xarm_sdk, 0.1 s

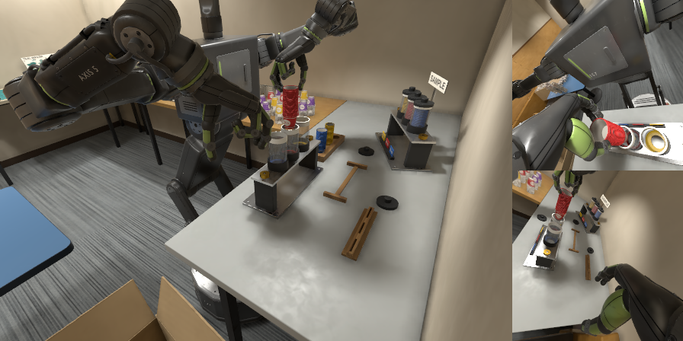R 401 -371 365, 0 -1 -100, 46 89 -1, 77, tips 15 1 124, 24 92 125, 6 93 126, -10 40 66, -21 39 59. L 291 19 369, 3 -2 -100, 87 49 1, 41, tips 16 -16 124, 24 -70 125, 6 -73 125, -10 -43 56, -22 -42 51. Base. Camera 683 -686 573, -52 68 -53, 81 58 -6
right.set_servo_cartesian([401.2, -370.7, 365.1, -179.6, -0.1, 152.8])
right.set_gripper_position(678)
right.move_thumb(14.9, 0.9, 124.4)
right.move_index(24.0, 92.4, 125.5)
right.move_middle(6.4, 92.6, 125.5)
right.move_ring(-9.7, 40.4, 66.2)
right.move_little(-21.4, 39.1, 59.2)
left.set_servo_cartesian([290.8, 19.2, 368.6, 179.3, 1.9, 119.5])
left.set_gripper_position(360)
left.move_thumb(15.5, -16.0, 124.4)
left.move_index(23.9, -70.3, 125.1)
left.move_middle(5.9, -73.0, 125.1)
left.move_ring(-10.1, -43.4, 55.8)
left.move_little(-22.0, -41.5, 50.8)
base.move(0.0, 0.0, 0.0)

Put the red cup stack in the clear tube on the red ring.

right.set_servo_cartesian([401.2, -370.5, 365.2, -179.6, -0.1, 152.8])
right.set_gripper_position(676)
right.move_thumb(15.2, 0.8, 124.5)
right.move_index(24.0, 92.6, 125.5)
right.move_middle(6.3, 92.9, 125.4)
right.move_ring(-9.7, 40.4, 66.3)
right.move_little(-21.2, 39.1, 59.3)
left.set_servo_cartesian([289.6, 19.8, 347.8, 179.1, 2.4, 119.4])
left.set_gripper_position(228)
left.move_thumb(15.6, -24.4, 123.4)
left.move_index(23.5, -66.3, 124.5)
left.move_middle(6.5, -67.6, 123.4)
left.move_ring(-10.2, -43.1, 56.0)
left.move_little(-21.6, -41.5, 50.8)
base.move(0.0, 0.1, 0.0)
